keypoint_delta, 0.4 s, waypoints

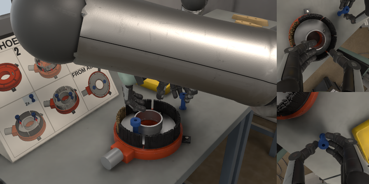R 147 541 860, 1 100 0, -38 0 92, 22, tips 0 -19 145, 23 15 145, 0 21 147, -23 14 145. L 30 450 699, 31 93 22, 94 -33 9, 34, tips 0 27 145, 23 -24 147, 0 -24 147, -23 -24 147. Base. Camera 593, 0 53 85, 100 0 0

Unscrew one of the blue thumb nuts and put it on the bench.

R500501500494499514506499486t500505499i500501500m500492498r500501500 L504496503469524467455506473t500500500i500500499m500500499r500500499 B500500500
